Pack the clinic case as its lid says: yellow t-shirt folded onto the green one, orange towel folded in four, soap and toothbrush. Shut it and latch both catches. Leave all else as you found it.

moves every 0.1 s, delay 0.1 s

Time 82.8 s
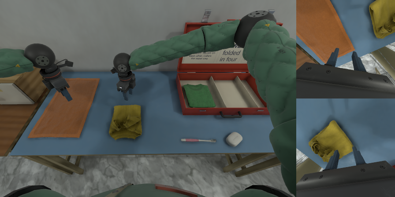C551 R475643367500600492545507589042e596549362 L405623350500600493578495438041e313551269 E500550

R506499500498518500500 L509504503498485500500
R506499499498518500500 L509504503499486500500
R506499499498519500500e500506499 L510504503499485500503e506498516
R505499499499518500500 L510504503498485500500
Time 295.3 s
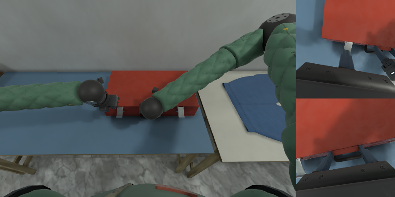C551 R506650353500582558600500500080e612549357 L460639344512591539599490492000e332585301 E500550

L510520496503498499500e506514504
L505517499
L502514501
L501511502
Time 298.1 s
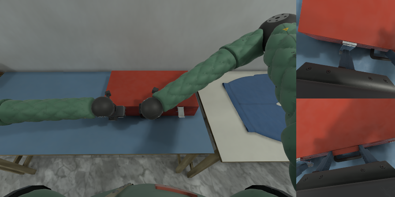C551 R506650353499582558600500500080e612549357 L464658348513590542599488495000e334595300 E500550

L501501502
L501501502
L501501503e501497504
L501500502
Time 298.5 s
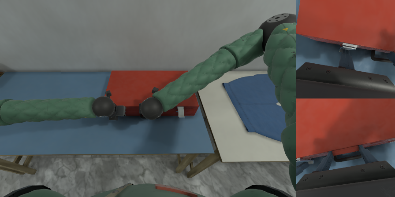C551 R506650353500582558600500500080e612549357 L463659349513590542599488495000e335594301 E500550

L501500502
L501500503
L501500503
R501502499 L500500504
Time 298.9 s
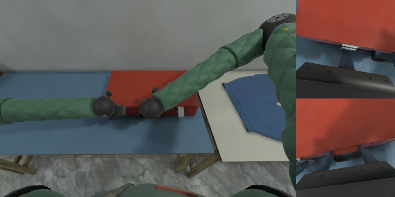C551 R506650353500582558600500500080e612549357 L464659349513590541599488495000e335594302 E500550

L500499504
L501498505
R501502498 L501499505
L501499505
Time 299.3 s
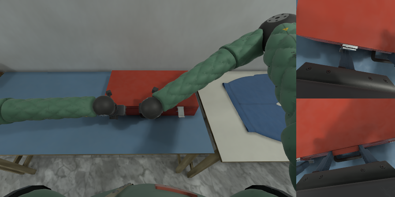C551 R506650353500582558600500500080e612549357 L464659350513590541599488495000e335594302 E500550

L501499505
L501498505
L500498505
L500499506
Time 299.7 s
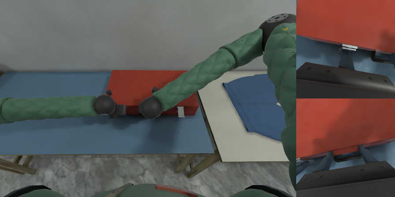C551 R506650354500581558600500499080e612549357 L464659351513590541599488495000e335594302 E500550

L501499506
hold
hold
hold
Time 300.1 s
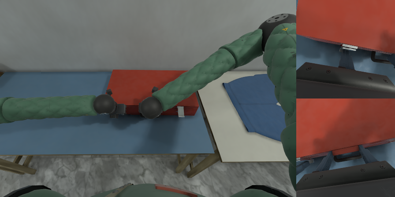C551 R506650354500581559600500499080e612549357 L464659351513590541599488495000e335594302 E500550

L501500505
L501501505
L501501504
L501502504
L500502504
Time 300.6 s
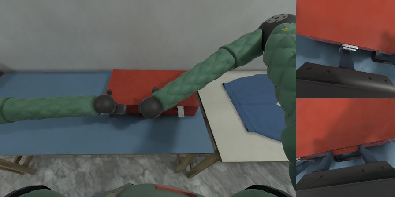C551 R506650354500581559600500499080e612549357 L464660352513590541599488495000e336594302 E500550

L500501504
L501501505
L501501505
L501501505
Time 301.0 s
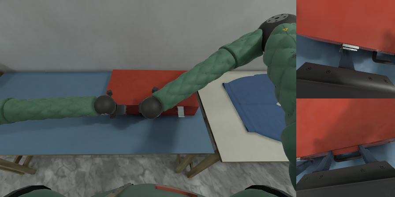C551 R506650354500581559600501499080e612549357 L464661352513590541599488495000e336595302 E500550

L501501506
L501501506
L500501506
L500500506
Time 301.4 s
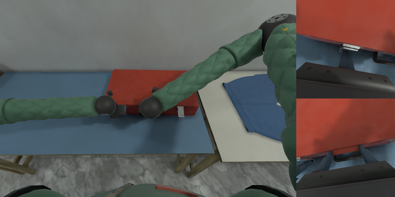C551 R506650354500581559600500499080e612549357 L464662352513591541599488495000e336595302 E500550

L501500506
L501500506
L501500506
hold
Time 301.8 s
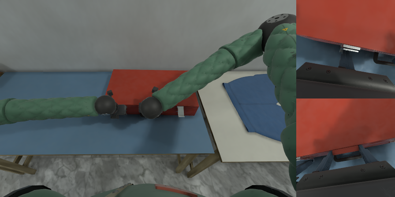C551 R506650354500581559600500499080e612549357 L464663353513591540599488495000e336595302 E500550

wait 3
L501499503
L501499501
R501502493498498500520 L501498498
L501497495
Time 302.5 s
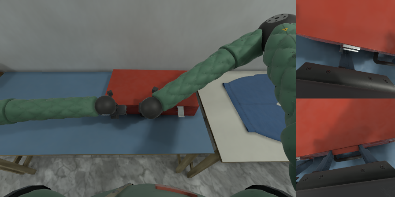C551 R506650353500581558600500499083e612550357 L464663352513590541599488495000e336596301 E500550

L501496491
L501494490
L501493491
L501491493e499494502
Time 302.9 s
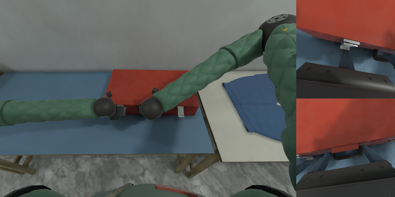C551 R506651352499582557600500500100e612550357 L464661349513590542599488495000e335596300 E500550

L500489496499501501500
L501483498
L501476498498501500500
R501498499 L501471498497502501500
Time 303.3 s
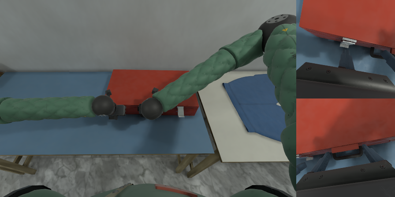C551 R506651352499582557600500500100e612550357 L464654348513591540599488494000e334592301 E500550

L501470498497503501500
L502473499497503501500e500484508
R501498498 L502477500496503501500e501484509
R502493497499500500500 L504480504496503501500
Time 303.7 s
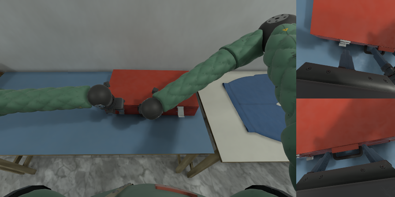C551 R506651352499582557600500500100e612550357 L464643348513593535599490490000e334585304 E500550

R504487496497499500500 L506481510496503501500
R506483495496499501500e513485494 L509482515496504501500
R508480494495499501475e515483492 L511484519496504501500
R509481493495499501500e518485491 L513487521497504501500
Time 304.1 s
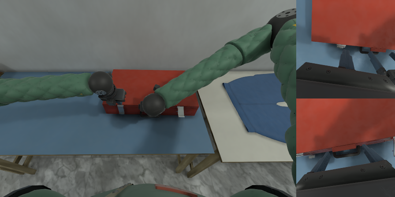C551 R508644351498585552600501502100e617543354 L467635354514595528598490485000e338581311 E500550

R509484493495498501460e519486491 L514489522497505502500
R511489494495499501471e520488491 L516493522496505502500
R514494496495500501466 L517497521497505501500
R520497496495500501500 L522499522497505501500
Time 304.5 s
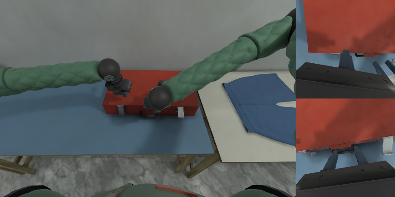C551 R512640348496589546600503503029e625539350 L473634364514597522597491479000e345580320 E500550

R525497496495499501470 L528498524498505502500
R530498496496499501500e534495478 L533499525498505502500
R531499496496500501500e536496476 L534500524498505502500
R531498496496500501500e536496474 L534500524498505502500e539501531
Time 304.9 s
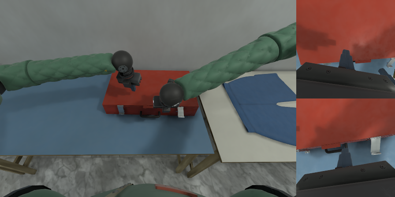C551 R524639347494592540600505503000e640536340 L486633375512598517596493471000e358580332 E500550

R530498496497499501500e532496474 L532500522498505502500
R526498496498499501500 L530499519498505502500
R521499496498500500500 L525501515499504502500
R518500496 L522502513499503501500
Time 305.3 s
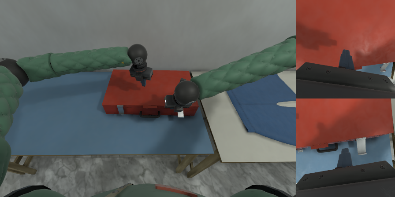C551 R535639346493593536600506504000e653536330 L499634384510599513593495465000e372580343 E500550

R515501496499500500500e522512482 L519504512499503501500
R514503496499500501500e522521480 L518507511499503501500
R513505496e519518483 L518509510499503501500
R512506496e512510488 L516510508499502501500
